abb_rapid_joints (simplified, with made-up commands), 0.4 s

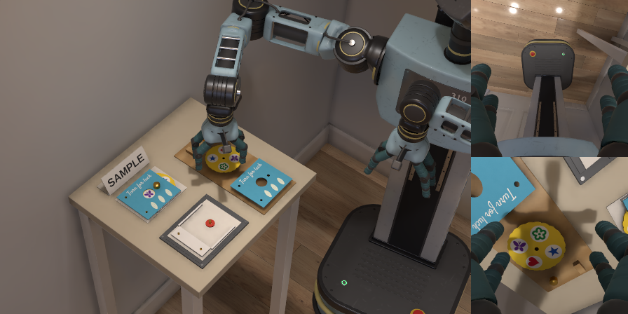R joints 55 92 -49 112 -87 95 -111, 389 -434 69, 1 -1 -100, 66 -75 1, 91, tips 19 -53 131, 19 54 131, -19 53 131, -19 -53 131. L joints 115 17 -83 102 -64 98 -1, 348 -11 204, 0 0 -100, 0 -100 0, 112, tips 19 66 131, 19 -66 131, -19 -66 131, -19 66 131. Torso joints 617. Base. Camera 1484 165 1496, -59 -30 -75, -47 88 2
T_ROB_R: MoveAbsJ [55.0,91.8,-48.7,111.9,-87.3,95.0,-110.5], v10, fine, tool0;
T_ROB_R: g_MoveTo 90.6;
T_ROB_R: Set_thumb [18.6,-53.2,131.3];
T_ROB_R: Set_index [18.6,53.5,131.2];
T_ROB_R: Set_middle [-18.6,53.2,131.1];
T_ROB_R: Set_ring [-18.6,-53.2,131.1];
T_ROB_L: MoveAbsJ [114.6,16.9,-82.6,102.1,-63.5,98.5,-1.1], v10, fine, tool0;
T_ROB_L: g_MoveTo 111.7;
T_ROB_L: Set_thumb [18.6,66.1,131.0];
T_ROB_L: Set_index [18.6,-66.2,131.0];
T_ROB_L: Set_middle [-18.6,-66.2,131.0];
T_ROB_L: Set_ring [-18.6,66.2,131.0];
Set_torso [617.4];
Set_base [0.0,0.0,0.0];

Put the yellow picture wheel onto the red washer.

T_ROB_R: MoveAbsJ [52.4,104.1,-53.1,118.8,-82.4,85.9,-101.7], v150, fine, tool0;
T_ROB_R: g_MoveTo 90.5;
T_ROB_R: Set_thumb [18.6,-53.2,131.4];
T_ROB_R: Set_index [18.6,53.5,131.3];
T_ROB_R: Set_middle [-18.6,53.2,131.2];
T_ROB_L: MoveAbsJ [114.6,16.8,-82.7,102.0,-63.6,98.5,-1.2], v10, fine, tool0;
